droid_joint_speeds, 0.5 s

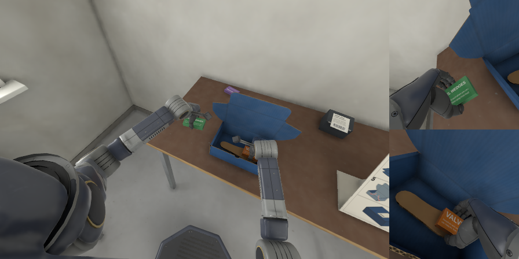R joints -19 18 7 80 -16 -64 24, 554 -125 811, 0 0 -100, 99 -17 0, 54, tips 15 12 124, 21 82 126, 4 82 125, -12 82 122, -28 80 109. L joints 42 46 -72 87 23 -66 34, 588 175 902, 5 0 -100, -100 4 -5, 50, tips 15 -13 124, 21 -78 125, 4 -78 126, -12 -79 122, -27 -75 109. Torso joints 627. Base. Camera 106 23 1481, 59 18 -79, 30 -96 0

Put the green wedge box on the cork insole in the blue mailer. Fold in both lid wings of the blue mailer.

[0.03, -0.02, 0.00, 0.49, 0.05, -0.34, -0.18, 0.29, 0.000, -0.006, 0.000, 0.000, 0.006, 0.000, 0.000, 0.005, 0.000, 0.000, 0.006, 0.000, 0.000, 0.010, 0.000, 0.00, 0.00, 0.00, 0.00, 0.00, 0.00, 0.00, 0.63, 0.000, 0.000, 0.000, 0.000, 0.000, 0.000, 0.000, 0.000, 0.000, 0.000, 0.000, 0.000, 0.000, 0.000, 0.000, 0.000, 0.000, 0.000, 0.000]
